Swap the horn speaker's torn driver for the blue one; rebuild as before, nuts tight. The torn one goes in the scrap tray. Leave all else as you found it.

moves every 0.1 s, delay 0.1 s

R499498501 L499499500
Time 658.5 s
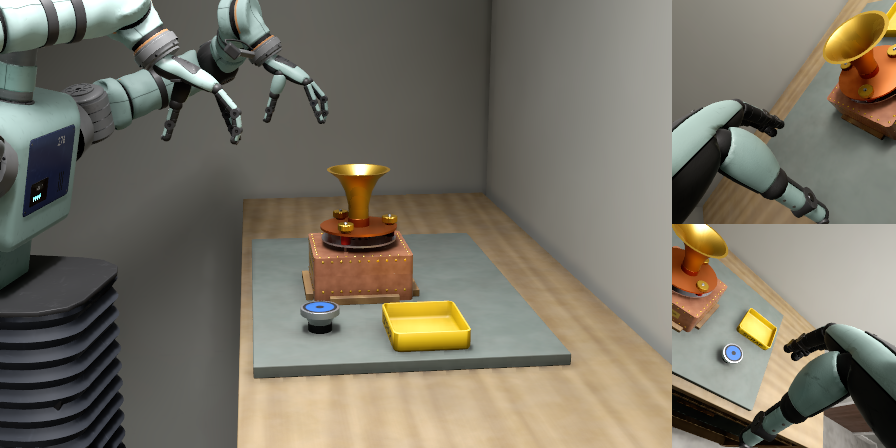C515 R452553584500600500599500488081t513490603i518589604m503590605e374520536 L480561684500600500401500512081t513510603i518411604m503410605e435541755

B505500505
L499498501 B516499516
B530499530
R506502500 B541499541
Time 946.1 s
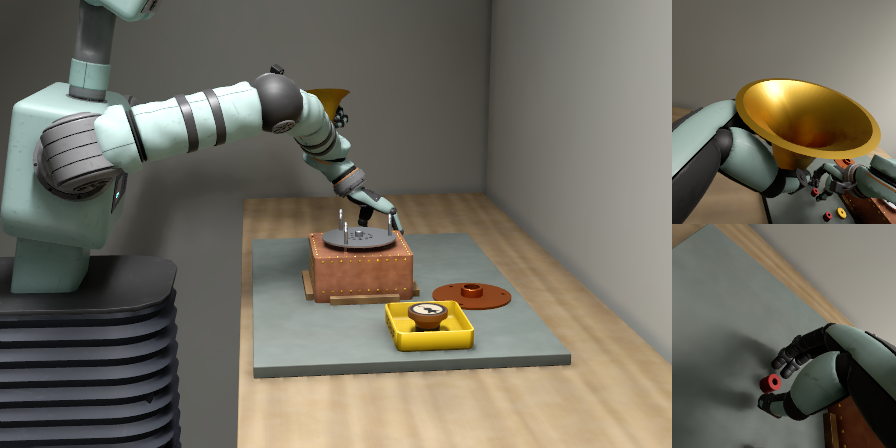C515 R518622687500600500597500475027t512519605i520559606m506559606e474547627 L493572744509531405400500490028t514481604i520441605m506440605e397585791

R499502498t500506500i500494500m500494500
Rt500506500i500494500m500494500e501505499
Rt500505500i500494500m500494500 Lt500487497
Rt500505500i500494500m500494500
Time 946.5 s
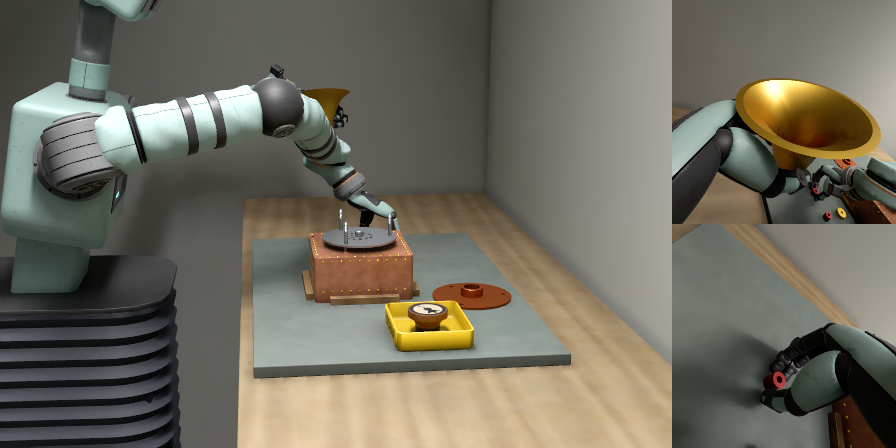C515 R518623687500600500597500475015t512526605i520553606m506553606e474549626 L493571744509531405400500490028t514481604i520441605m506440605e397585791

Rt500505500i500494500m500494500
Ri499493500m500493500
Rt500504499i499498499m500498499
Rt501509497i499497498m499497497
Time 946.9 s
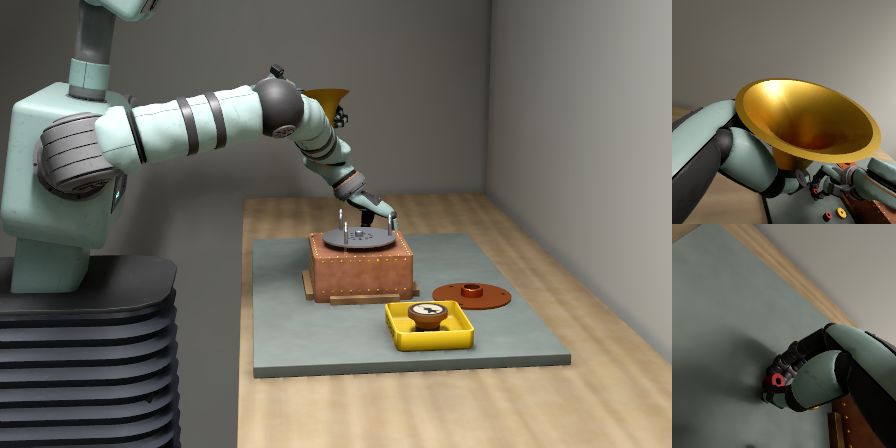C515 R518623687500600500597500475009t512526606i520548606m506548607e474549626 L493571744509531405400500490028t513481604i520441605m506440605e397585791

Rt502513495i499496497m499496496
Rt502513496i499495498m499495497
R498498499t501511496i499494498
hold
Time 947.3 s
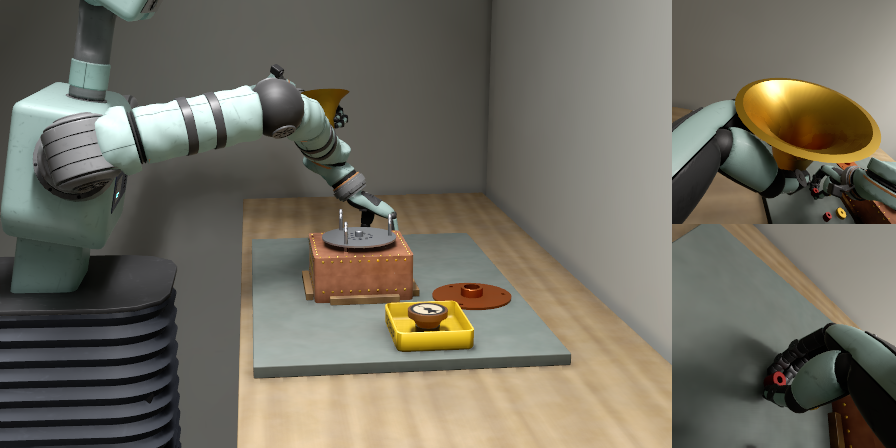C515 R518623687500600500597500475008t513529604i521549605m505549605e474549627 L493571744509531405400500490028t513481604i520441605m506440605e397585791

R499498499
hold
R499498499
R499495499
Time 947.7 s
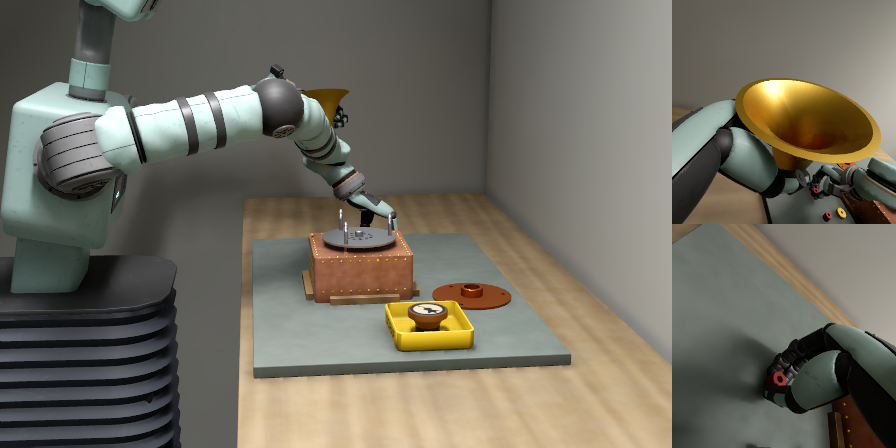C515 R518623687500600500597500475007t513529604i521549605m505549605e474549627 L493571744509531405400500490028t513481604i520441605m506440605e397585791

R499491499
R499487498
R499483496
R499476491
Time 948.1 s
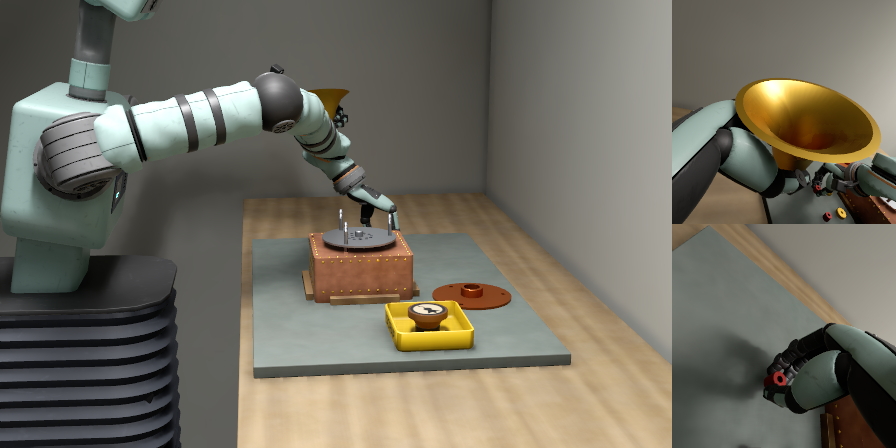C515 R518618686500600500597500475007t513529604i521549605m505549605e474545625 L493571744509531405400500490028t513481604i520441605m506440605e397585791

R499470485
R499465476
R500461468500500499500
R500461461
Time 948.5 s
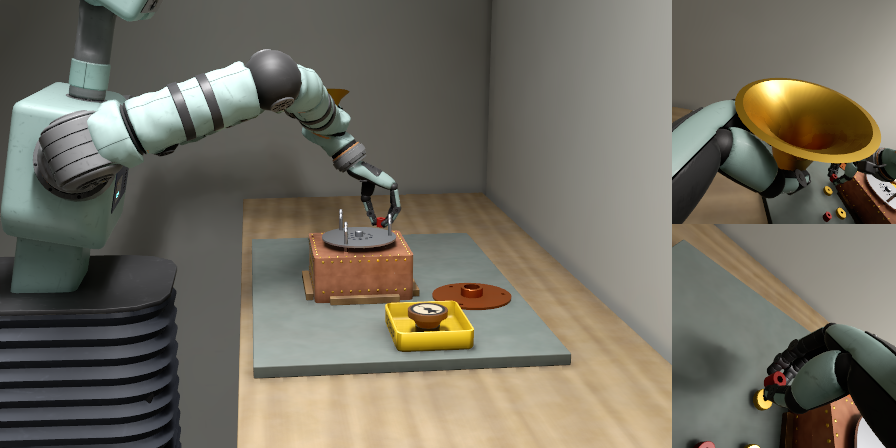C515 R519604677501600500597499475007t513529604i521549605m505549605e473534615 L493571744509531405400500490028t513481604i520441605m506440605e397585791

R500463457
R500467453e493482457
R501471451499500499500
R501477454
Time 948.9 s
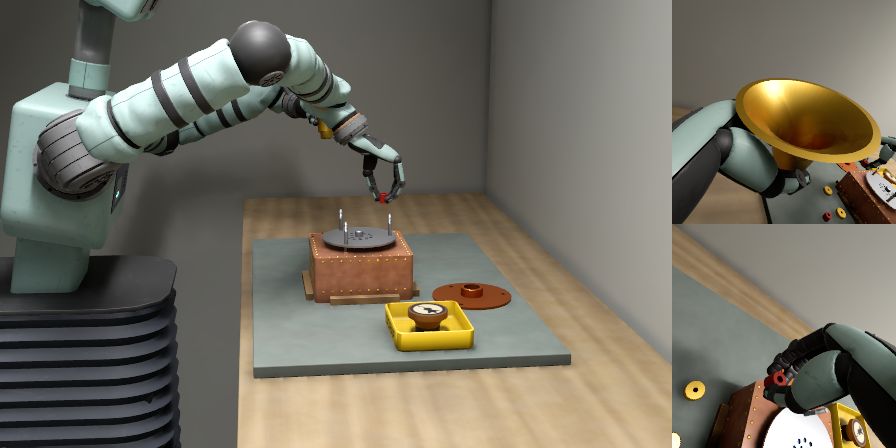C515 R520590657503600500597497475007t513529604i521549605m505549605e470524595 L493572744509531405400500490028t513481604i520441605m506440605e397585791

R500485458
R500494465500501500500
R500503474t500510497i498493498
R500510484
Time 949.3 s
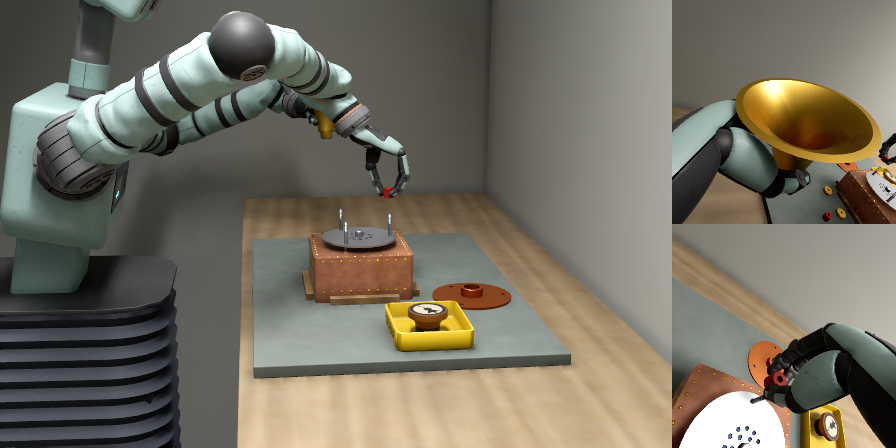C515 R520587642503600501597497475007t512529604i521549605m505549605e466522582 L493571744509531405400501490028t513481604i520441605m506440605e397585791

R500513491
R499509496
hold
hold
